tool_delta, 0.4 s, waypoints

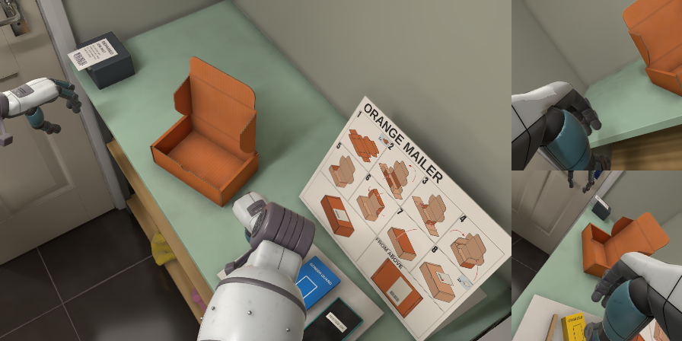R 7 1006 558, 16 98 9, -42 -1 91, 37, tips 21 29 153, 29 87 155, 6 87 154. L -467 1034 907, 21 94 27, -59 34 -73, 45, tips 21 -25 153, 30 -90 154, 6 -91 155. Base. Camera 1932, 0 81 58, 100 0 0

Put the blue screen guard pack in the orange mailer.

R474439505495497469501t500500500m500500500 L501499499500500500499t500501500i500500500m500499500 B500500500
